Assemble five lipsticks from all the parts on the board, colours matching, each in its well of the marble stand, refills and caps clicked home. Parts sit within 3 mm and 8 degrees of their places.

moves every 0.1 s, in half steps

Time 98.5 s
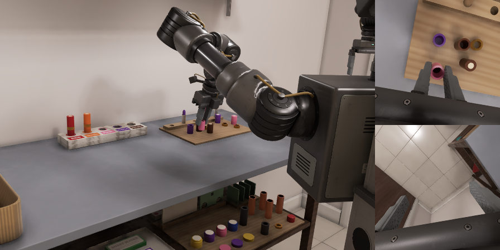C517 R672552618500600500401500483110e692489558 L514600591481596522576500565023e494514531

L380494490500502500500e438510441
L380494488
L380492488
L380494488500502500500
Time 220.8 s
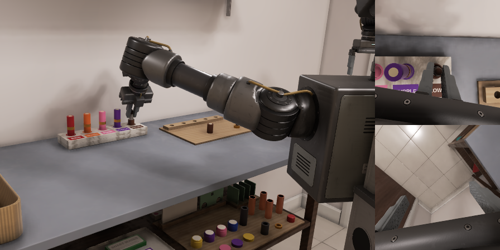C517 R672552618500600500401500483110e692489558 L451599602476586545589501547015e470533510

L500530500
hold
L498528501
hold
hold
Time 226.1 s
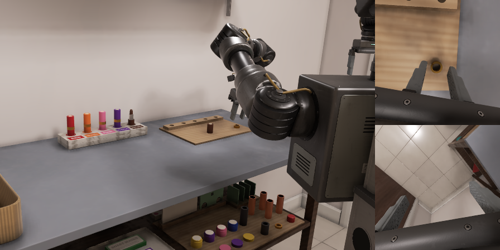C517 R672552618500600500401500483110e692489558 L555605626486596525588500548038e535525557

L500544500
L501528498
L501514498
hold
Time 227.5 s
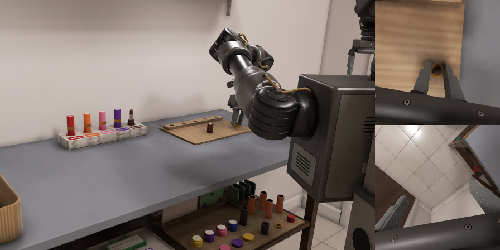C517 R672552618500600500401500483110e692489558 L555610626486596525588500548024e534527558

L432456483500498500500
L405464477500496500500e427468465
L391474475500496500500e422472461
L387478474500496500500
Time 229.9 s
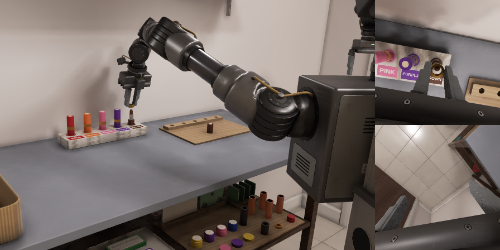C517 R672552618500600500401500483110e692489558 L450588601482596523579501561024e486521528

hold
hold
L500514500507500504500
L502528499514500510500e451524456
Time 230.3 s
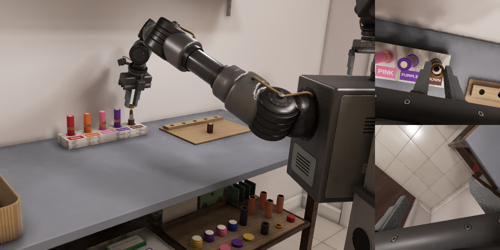C517 R672552618500600500401500483110e692489558 L451589601481595524579501561024e485521527

L503534497517500512500e443532447
L501526498515500511500e454530452
L502518499512500508500
L504510501
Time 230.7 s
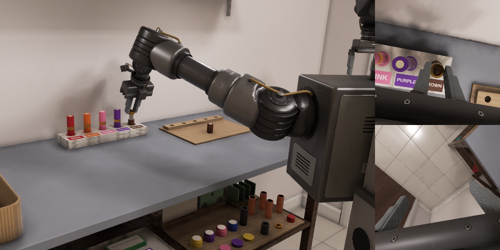C517 R672552618500600500401500483110e692489558 L451595601474590534579500561024e476527518

L501504502
L497502503499500498500
L495504503490500493500
L498508499481500486500
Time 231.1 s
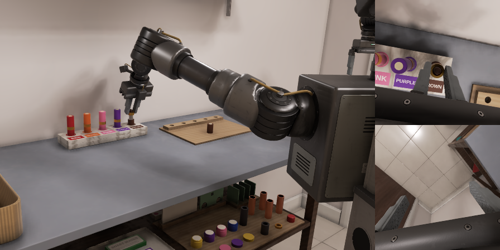C517 R672552618500600500401500483110e692489558 L450596601476592531579500561024e477527519

L502506499485500489500
hold
hold
hold
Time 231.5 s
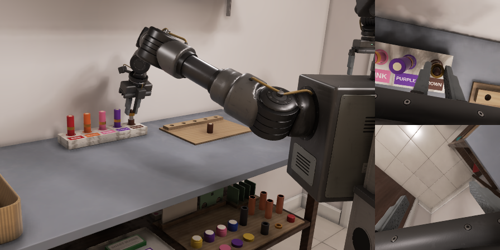C517 R672552618500600500401500483110e692489558 L451596601480594526579500561024e481527524

hold
L501508502497500497500
L502516501495500496500
L500522500495500496500
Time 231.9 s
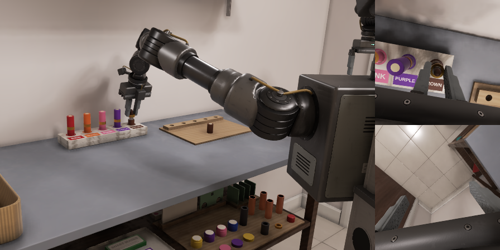C517 R672552618500600500401500483110e692489558 L451598601481595524579500561024e482528526

L500518500496500499515
L500512500
L500504500500500500500
hold
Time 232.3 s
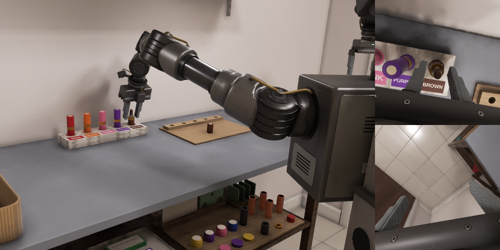C517 R672552618500600500401500483110e692489558 L451600601482596523579500561039e482529527

hold
hold
L502484499
L504466499
L510434501
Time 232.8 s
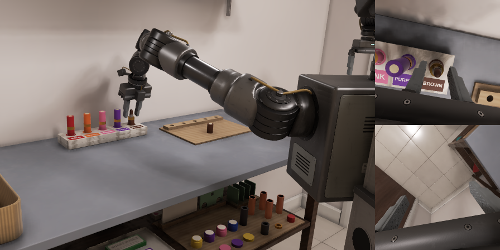C517 R672552618500600500401500483110e692489558 L451598601482596523579500561039e482528527

L521414500
L549414503500498500500
L580434504
L601472504500498500500e511468491
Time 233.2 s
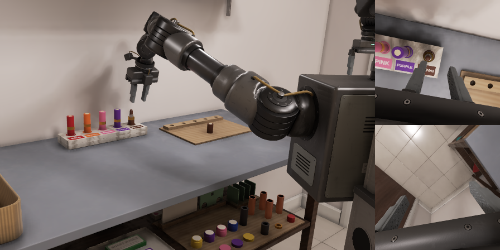C517 R672552618500600500401500483110e692489558 L457584602482596523579500562039e486519527

L610502504500498500500e511474493
L612524503e510484501
L613530505500498500500e514492510
L613532505e521492519
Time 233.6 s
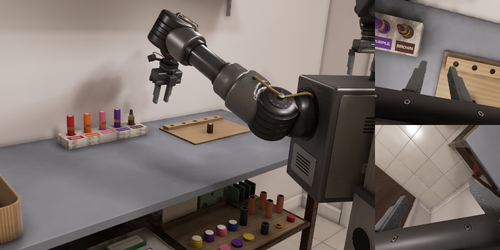C517 R672552618500600500401500483110e692489558 L481585603481595523578500563039e488516527

L615532506501498498500e532488526
L614530503499498498500
L614530503
L611530505500498500500
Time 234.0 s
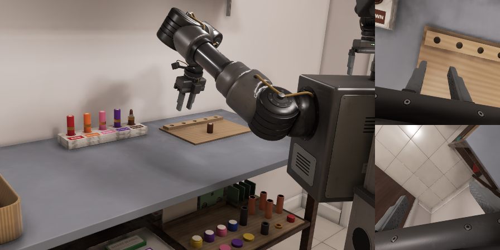C517 R672552618500600500401500483110e692489558 L503591604481596523577500564039e495514532

L610530504500496500500e554496542
L599528503e558488537
L585526503e551492530
L554526502e529504521
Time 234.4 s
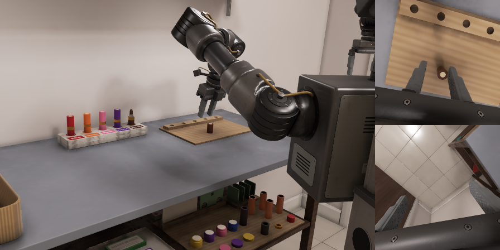C517 R672552618500600500401500483110e692489558 L523597605480595522576501565039e505513540

L525526501
L506518500
hold
hold
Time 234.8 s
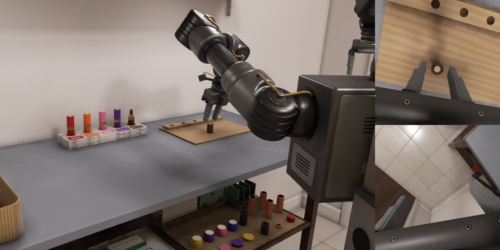C517 R672552618500600500401500483110e692489558 L526601605481596522576500565039e507515542

hold
hold
L498508501
L499518502
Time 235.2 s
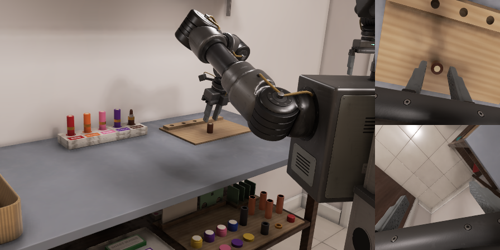C517 R672552618500600500401500483110e692489558 L526601605481596522576500565039e507515542

L499530502
L502534501
L500530500
L500522500
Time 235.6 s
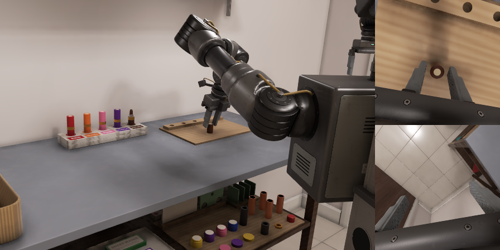C517 R672552618500600500401500483110e692489558 L526606605481596522576500565039e506519544

hold
hold
hold
L500500500500500500462
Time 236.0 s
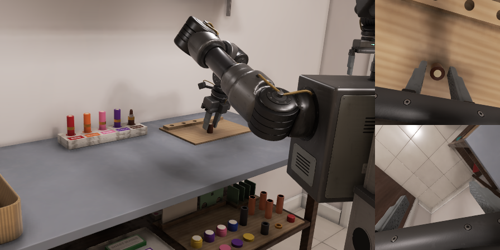C517 R672552618500600500401500483110e692489558 L526608605481596522576500565039e506520544

hold
hold
hold
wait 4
L498484499
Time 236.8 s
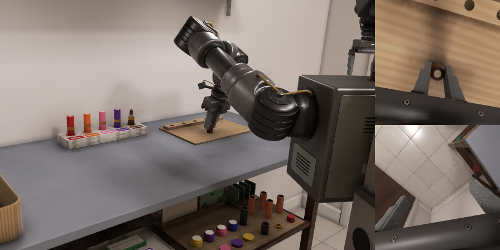C517 R672552618500600500401500483110e692489558 L526608605481596522576500565023e506520544

L490468499
L461454497
L428452495
L402456493500502500500e452478452
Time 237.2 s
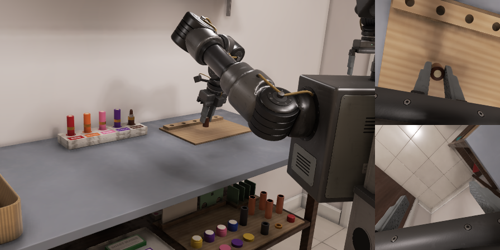C517 R672552618500600500401500483110e692489558 L520601605481596522576500565023e503516540

L389464493
L385468492500502500500
L385470494500502500500
L383470493
